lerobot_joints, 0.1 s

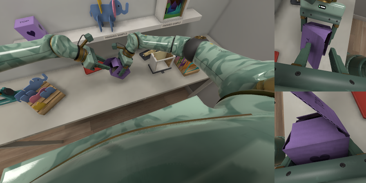R joints 69 26 -83 71 -97 67 -75, 520 -47 149, -2 60 -80, 100 2 -1, 84. L joints 92 30 -107 90 -78 43 -52, 501 13 236, 8 -64 -76, -100 -6 -5, 45. Torso joints 451. Camera 93 -22 627, 42 -16 -89, -35 -94 0
{"right_j1.pos": 68.8, "right_j2.pos": 26.1, "right_j3.pos": -82.6, "right_j4.pos": 71.2, "right_j5.pos": -96.5, "right_j6.pos": 66.9, "right_j7.pos": -75.5, "right_grip.pos": 77, "left_j1.pos": 92.3, "left_j2.pos": 29.5, "left_j3.pos": -106.8, "left_j4.pos": 90.0, "left_j5.pos": -78.0, "left_j6.pos": 43.4, "left_j7.pos": -52.5, "left_grip.pos": 41, "t1.pos": 451.2}

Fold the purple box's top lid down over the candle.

{"right_j1.pos": 68.8, "right_j2.pos": 26.2, "right_j3.pos": -82.5, "right_j4.pos": 71.3, "right_j5.pos": -96.5, "right_j6.pos": 67.0, "right_j7.pos": -75.5, "right_grip.pos": 73, "left_j1.pos": 90.0, "left_j2.pos": 27.3, "left_j3.pos": -106.9, "left_j4.pos": 89.5, "left_j5.pos": -77.3, "left_j6.pos": 43.8, "left_j7.pos": -53.0, "left_grip.pos": 41, "t1.pos": 451.2}
